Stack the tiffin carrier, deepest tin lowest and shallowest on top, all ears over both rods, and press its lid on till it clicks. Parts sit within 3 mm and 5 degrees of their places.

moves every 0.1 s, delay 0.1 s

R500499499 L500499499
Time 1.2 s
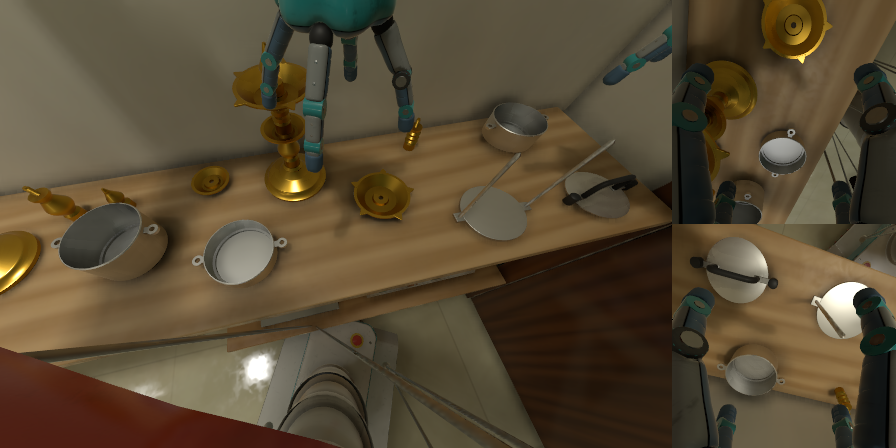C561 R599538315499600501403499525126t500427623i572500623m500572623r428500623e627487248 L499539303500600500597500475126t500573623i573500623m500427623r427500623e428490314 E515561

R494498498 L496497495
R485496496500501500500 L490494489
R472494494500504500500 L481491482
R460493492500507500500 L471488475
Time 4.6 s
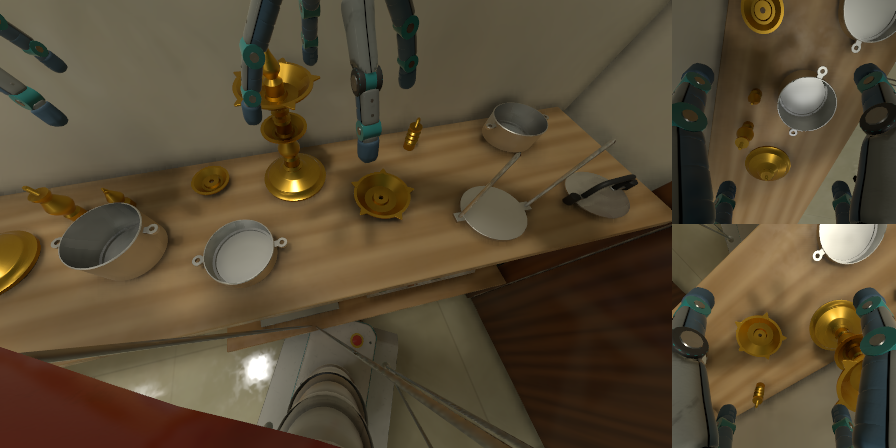C561 R498530298500600500465500594126t500427623i572500623m500572623r428500623e568486280 L418534299500600500597500475126t500573623i573500623m500427623r427500623e358451269 E515561

B475500502
B463500504
B453500505
B446500507
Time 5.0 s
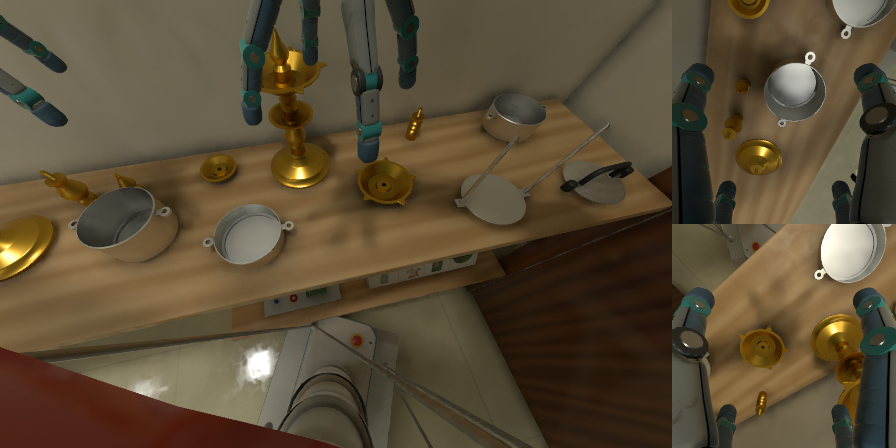C561 R498530298500600499465500594126t500427623i572500623m500572623r428500623e568486280 L418534299500600500597500475126t500573623i573500623m500427623r427500623e358451269 E515561

B441500508
B439500508
B439500508
B443500507
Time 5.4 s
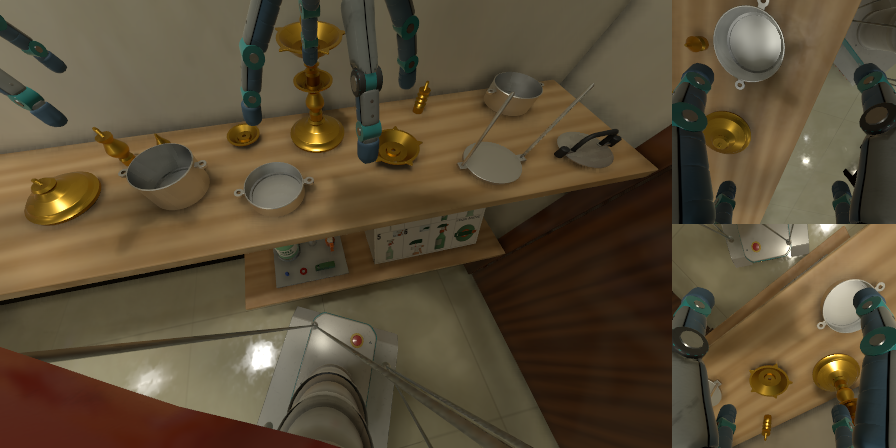C561 R498530298500600500465500594126t500427623i572500623m500572623r428500623e568486278 L418534299500600500597500475126t500573623i573500623m500427623r427500623e357451266 E515561

B450500507
B459500507
B470500506
B482500505
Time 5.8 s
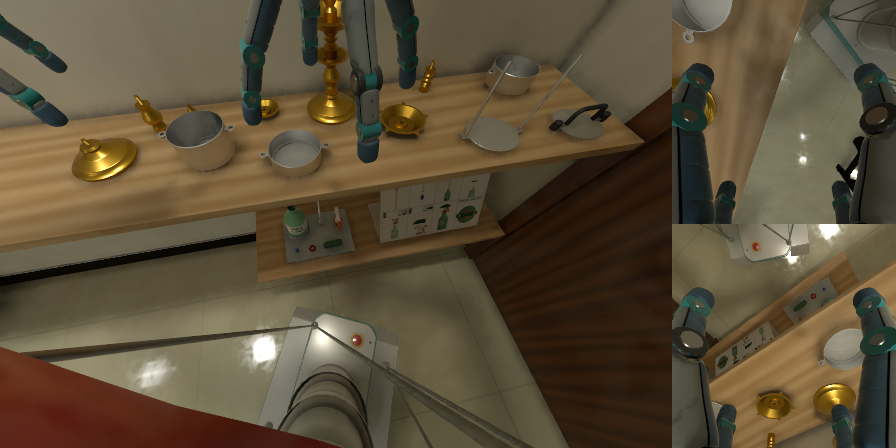C561 R499530298500600500465500594126t500427623i572500623m500572623r428500623e569486282 L418534300500600500597500475126t500573623i573500623m500427623r427500623e358451271 E515561

B493500506
B499500513
B501500526
L499498498 B501501539
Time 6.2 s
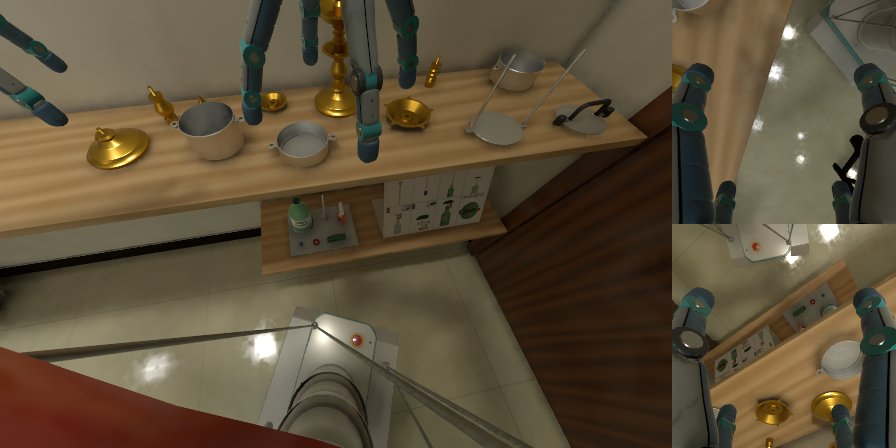C561 R499530298500600500465500594126t500427623i572500623m500572623r428500623e568486281 L418534299500600500597500475126t500573623i573500623m500427623r427500623e358451270 E515561

B501502549
B501504558
R499500501 L500500501 B501505567
R499499500 B501506573
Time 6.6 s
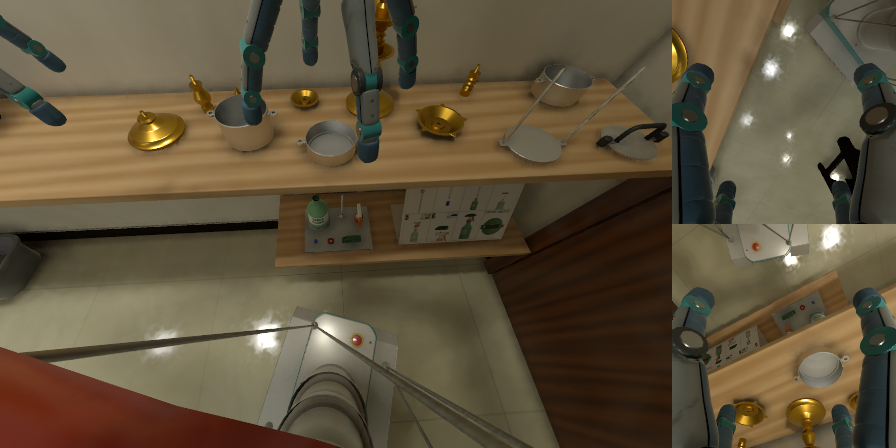C561 R498530298500600500465500594126t500427623i572500623m500572623r428500623e567486283 L418534299500600500597500475126t500573623i573500623m500427623r427500623e357451266 E515561

B501508571
B500511566
B499512563
L499499500 B499514556
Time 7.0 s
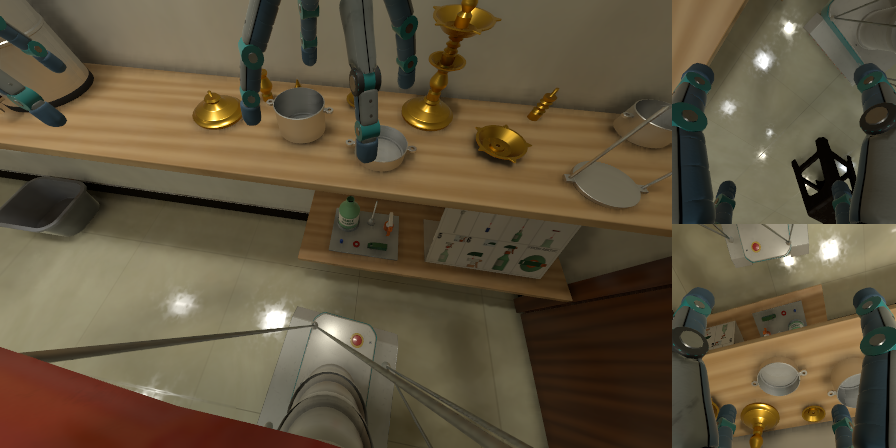C561 R498530298500600500465500594126t500427623i572500623m500572623r428500623e567486283 L418534299500600500597500475126t500573623i573500623m500427623r427500623e357451266 E515561

B499517546
L500499500 B498518533
B498520522
B499520514
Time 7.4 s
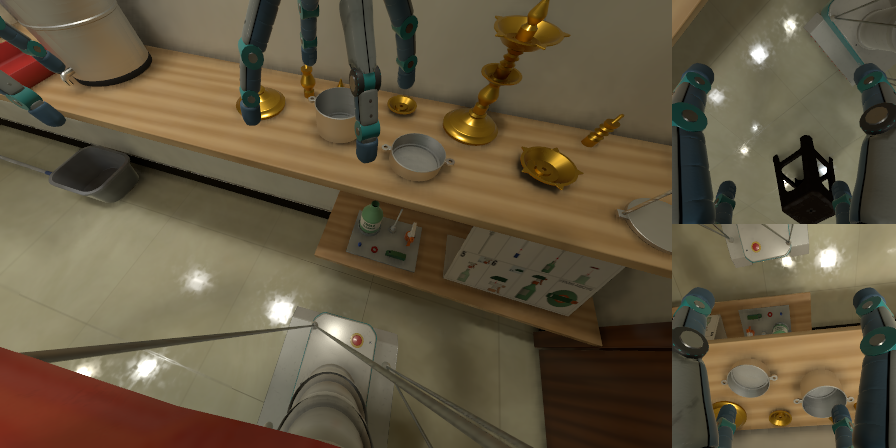C561 R498530298500600500465500594126t500427623i572500623m500572623r428500623e568486281 L417534299500600500597500475126t500573623i573500623m500427623r427500623e358451268 E515561

L500498498 B506521506
R500499499 B518522503
L500500503 B532521488
B544519481
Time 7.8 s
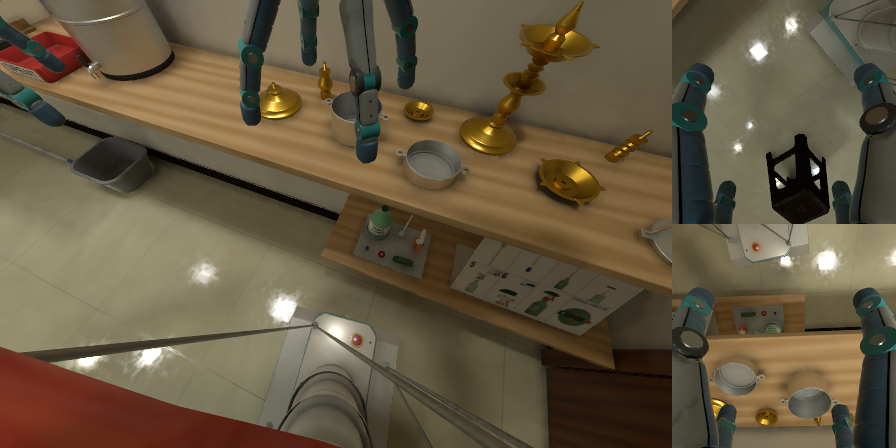C561 R498530298500600500465500594126t500427623i572500623m500572623r428500623e570487285 L418533300500600501597500475126t500573623i573500623m500427623r427500623e359451273 E515561

B553518481
R501499501 B559517481
B562516480
L500499499 B562515480
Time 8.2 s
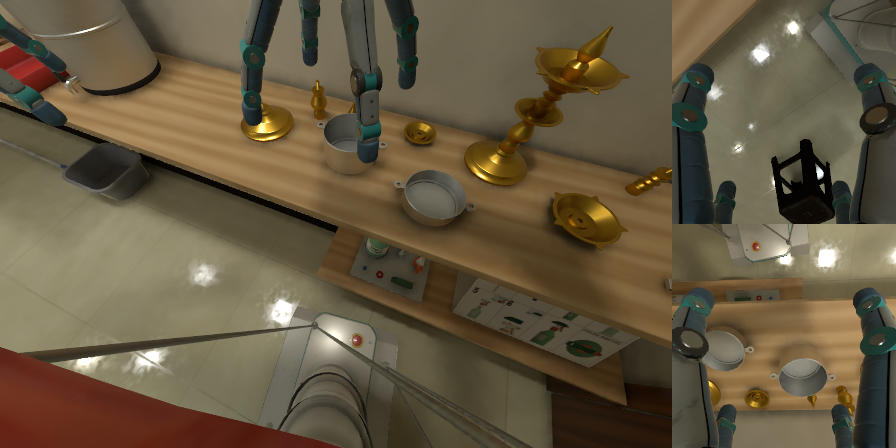C561 R499530298500600500465500594126t500427623i572500623m500572623r428500623e569486284 L418534300500600500597500475126t500573623i573500623m500427623r427500623e359451273 E515561

L501499500 B558514481
B551514481
B541513479
B528513478
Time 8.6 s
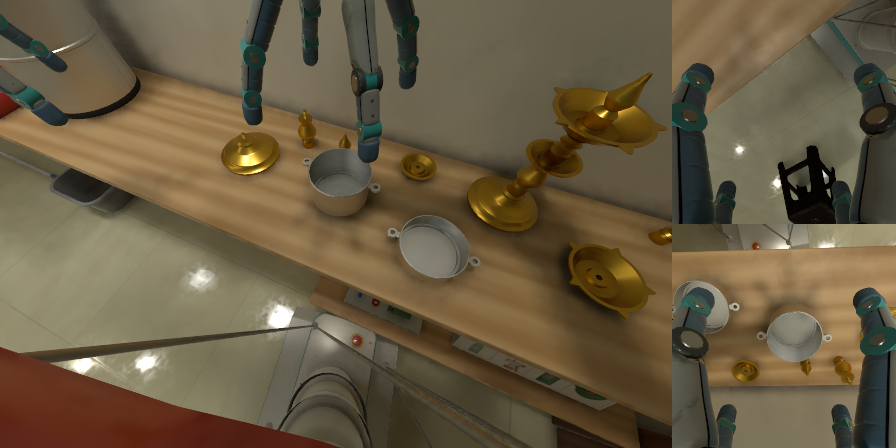C562 R499531298500600499465501594126t500427623i572500623m500572623r428500623e568486280 L418534299500600500597500475126t500573623i573500623m500427623r427500623e358451269 E515561

B515513477
hold
hold
hold
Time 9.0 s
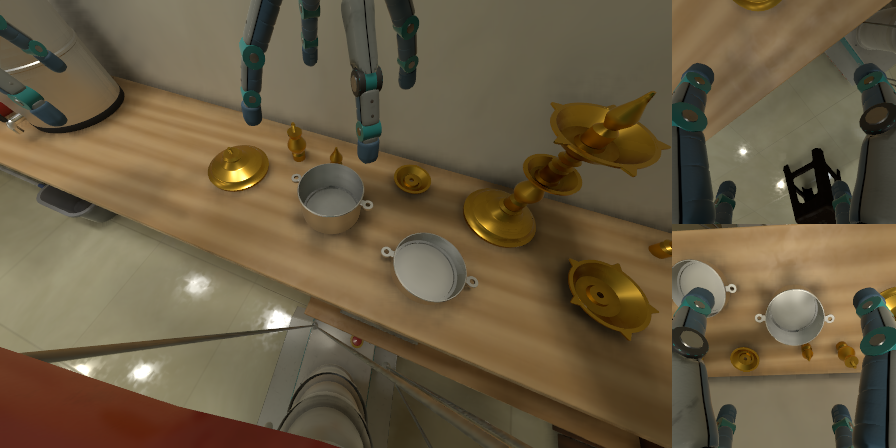C561 R498530298500600500465500594126t500427623i572500623m500572623r428500623e568486281 L418534299500600500597500475126t500573623i573500623m500427623r427500623e358451269 E515561

hold
hold
hold
R500500499 L500500499 B500500500
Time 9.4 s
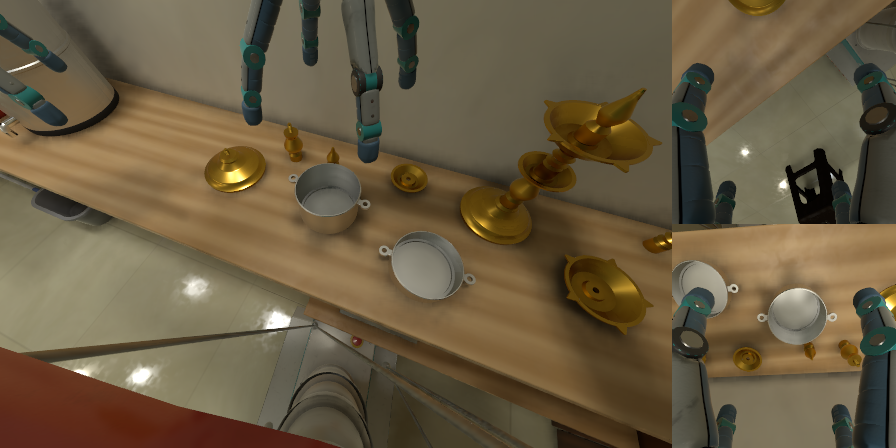C561 R499530298500600500465500594126t500427623i572500623m500572623r428500623e569486281 L418534300500600500597500475126t500573623i573500623m500427623r427500623e358451270 E515561

R500506499e499513498 L500506499e499511499
R499514499e498525497 L500515499e498522498
R500521499e498531497 L499521499e498528498
R500524500e498531497 L499523500e498529499
